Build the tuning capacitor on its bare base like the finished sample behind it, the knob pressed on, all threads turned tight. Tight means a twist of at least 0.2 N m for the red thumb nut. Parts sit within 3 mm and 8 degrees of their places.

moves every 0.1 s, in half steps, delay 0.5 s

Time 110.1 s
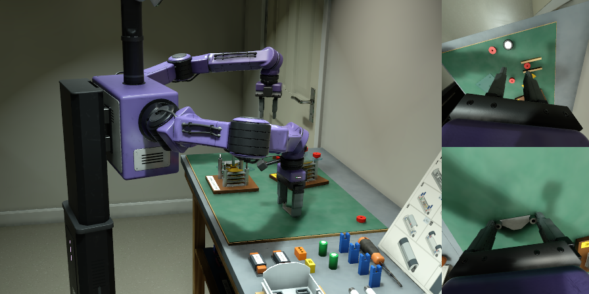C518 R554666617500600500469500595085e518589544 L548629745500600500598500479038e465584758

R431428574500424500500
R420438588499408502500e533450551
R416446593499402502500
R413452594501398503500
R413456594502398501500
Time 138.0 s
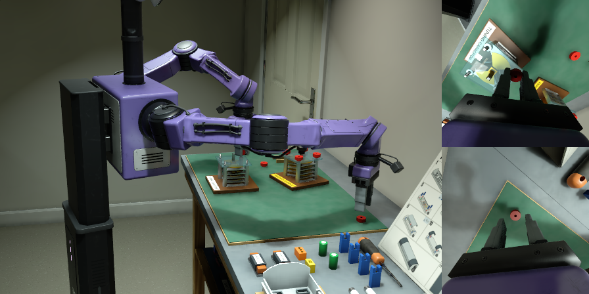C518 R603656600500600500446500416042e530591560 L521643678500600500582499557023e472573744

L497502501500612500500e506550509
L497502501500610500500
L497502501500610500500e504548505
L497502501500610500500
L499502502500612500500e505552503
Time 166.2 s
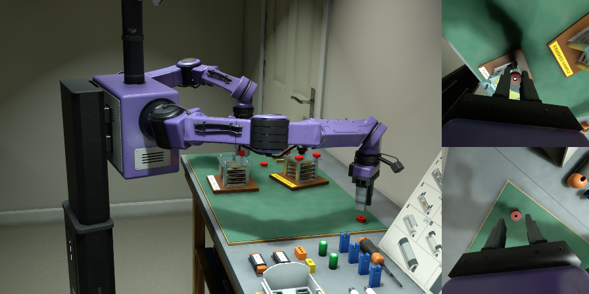C518 R603657601500600500446500416042e530591560 L521644679501600500587500451023e474589749

L490508493501548503500e504530498
Re500504500 L489508495499528502500e503522499
hold
hold
hold
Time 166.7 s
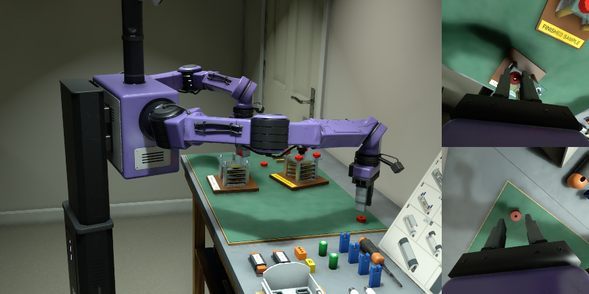C518 R603657600500600500446500416042e530591560 L522644679501600500552500414023e475594749

L489504495
L489500495
hold
L489500495498502503513
hold
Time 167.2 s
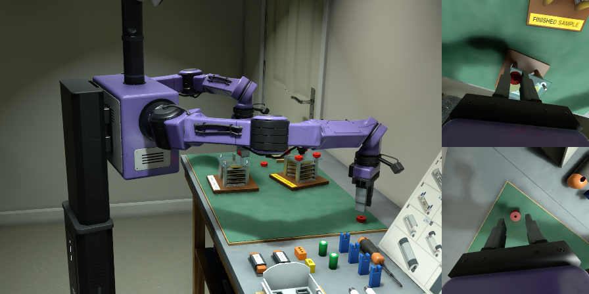C518 R604657600500600500446500416042e530591560 L522644679501600500538500408023e475596749

hold
hold
R500506500 L502496501
R500526500 L500480500
R497546501 L501460503
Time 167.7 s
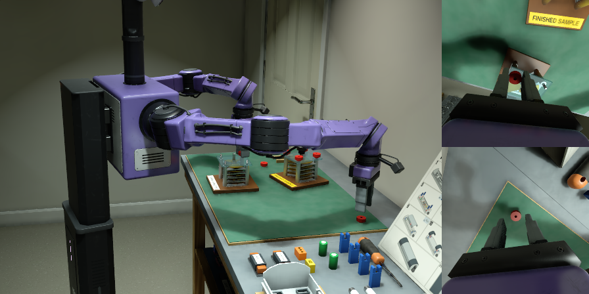C518 R603656600500600500446500416042e530591560 L521645678501600500537500407036e475596749

R497556501 L501452517
R500552500 L503458538
R500534500 L507478569502498501500e469494539
L509498598502496501500e457512553
R499502502500500500500 L512516619500494500500e451530559
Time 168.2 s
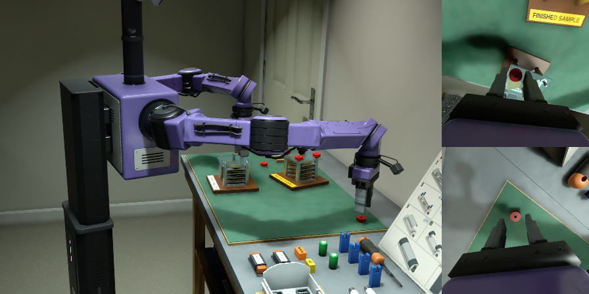C518 R603660600500600500446500416042e531592560 L520642678500600499537499407036e474594749

R499498502500500500471 L511526628500494500506
L512532630500494500500
L512538630e442534550
R501500498 L512538630503494499500e442536543
L513540629503494499500e447536537
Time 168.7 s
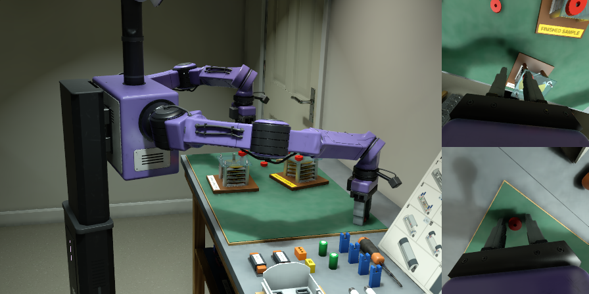C518 R603667600500600500446500416042e531594560 L522637694500600500539500408036e468593757

L514538630500494500500e451532530
R500496500 L513540629500496500500e457528524
R500478500 L511540620500496500500e463526519
R498458503500498500500 L509540605503496499500e472524513
R488438511500488500500 L507536579
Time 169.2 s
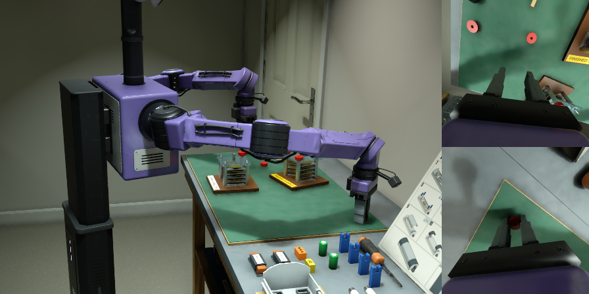C518 R603667600500600500446500416024e531594561 L525645722500600500543500410042e455601768

R471432522500472500500 L504530555501498498500
R445436540500450500500 L502520530
R423446557499430502500 L501510513500498500500
R407458570499416502500 L501502503
R403466573499408502500e488500482
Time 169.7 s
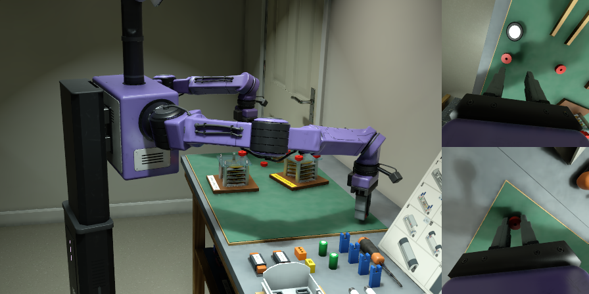C518 R603661601500600500448500415024e531592560 L527654747500600500545500411042e447606772

R403472573501404503500
R407476570501402503500
R408480569501402503500
R411482568502402501500
R412482567502402501500
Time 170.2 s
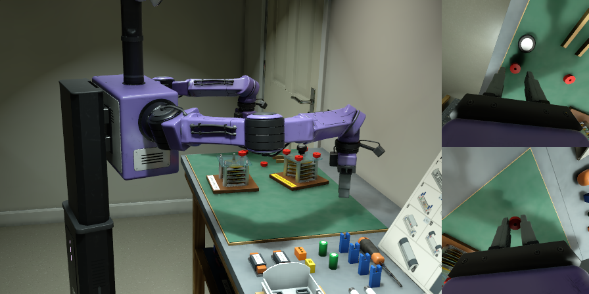C518 R587649613501600499496499400024e527589555 L528656751500600500546500411042e447607772

R412480567500402500500e511496517
R412480567499404502500e517498526
R412482567499404502500
R411482568501404503500
R410482570502404501500
